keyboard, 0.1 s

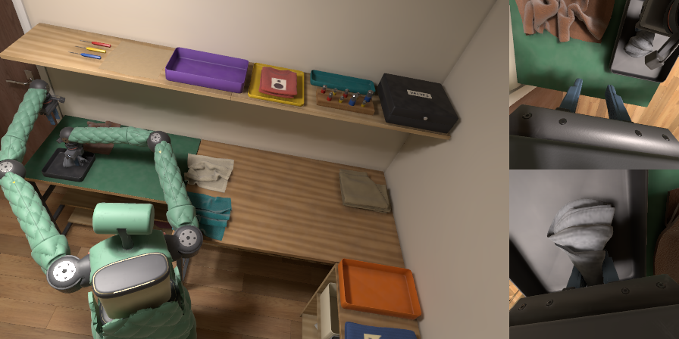R -803 1525 1335, 0 100 0, 10 0 100, 22. L -935 1344 1471, 9 100 -1, -10 0 -99, 41. Base. Camera 1547, 11 73 68, 99 -15 0

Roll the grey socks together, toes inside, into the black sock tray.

R> f1 x3
